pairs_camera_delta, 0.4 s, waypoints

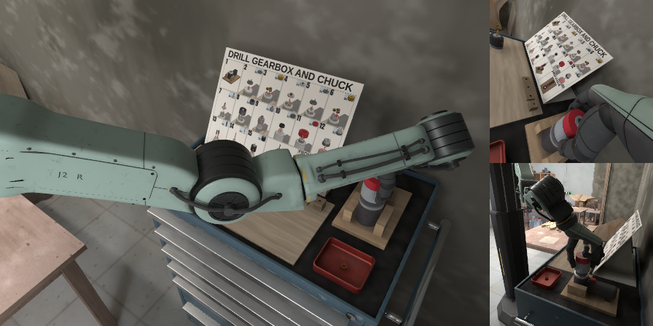R 291 52 790, 5 74 67, -4 -67 74, 48, tips 20 22 149, 31 89 150, 8 89 150, -13 52 68. Base. Camera 711, -5 -74 -67

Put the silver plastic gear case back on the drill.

position x=+0 y=+7 z=+7 grip=-15 thumb thumb_x=+2 thumb_y=+21 thumb_z=-4 index index_x=-1 index_y=-10 index_z=-2 middle middle_x=+0 middle_y=-10 middle_z=-2 ring ring_x=+0 ring_y=-1 ring_z=+0 | base forward=+0 left=+0 turn_left=+0.0
